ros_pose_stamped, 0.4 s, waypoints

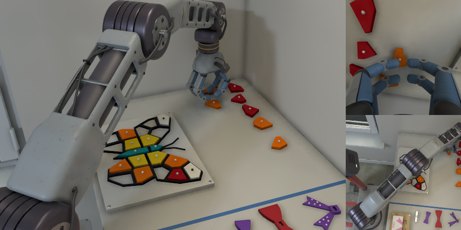R 825 544 827, -1 0 -100, -97 -25 1, 14, tips 18 -15 130, 18 15 131, -18 15 130, -18 -14 130. Base. Camera 412 -519 1468, 23 82 -52, 95 -30 -5
pose: {position: {x: 0.8255, y: 0.5436, z: 0.8274}, orientation: {x: 0.791, y: -0.612, z: -0.001, w: 0.004}}
gripper: {position: 0.0137}
thumb: {thumb_x: 0.0184, thumb_y: -0.0147, thumb_z: 0.1304}
index: {index_x: 0.0184, index_y: 0.0150, index_z: 0.1305}
middle: {middle_x: -0.0184, middle_y: 0.0148, middle_z: 0.1301}
ring: {ring_x: -0.0184, ring_y: -0.0145, ring_z: 0.1301}
base: {forward: 0.0000, left: 0.0000, turn_left: 0.000}

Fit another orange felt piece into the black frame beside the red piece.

pose: {position: {x: 0.8311, y: 0.5482, z: 0.8234}, orientation: {x: 0.791, y: -0.612, z: 0.000, w: -0.001}}
gripper: {position: 0.0139}
thumb: {thumb_x: 0.0184, thumb_y: -0.0154, thumb_z: 0.1303}
index: {index_x: 0.0184, index_y: 0.0151, index_z: 0.1305}
middle: {middle_x: -0.0184, middle_y: 0.0149, middle_z: 0.1301}
ring: {ring_x: -0.0184, ring_y: -0.0140, ring_z: 0.1300}
base: {forward: 0.0001, left: 0.0000, turn_left: 0.000}
